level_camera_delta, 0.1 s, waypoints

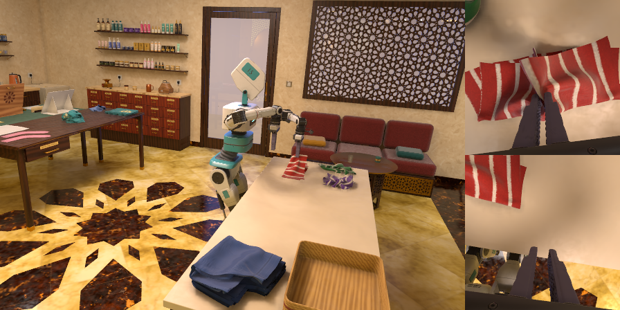R 307 625 2183, 0 100 0, -30 0 -95, 19. L 524 737 2403, 0 100 0, -35 0 -94, 8. Base. Camera 857, 1 30 95, 100 -5 0

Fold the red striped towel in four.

R500500500500501500500 L500431500500500500497
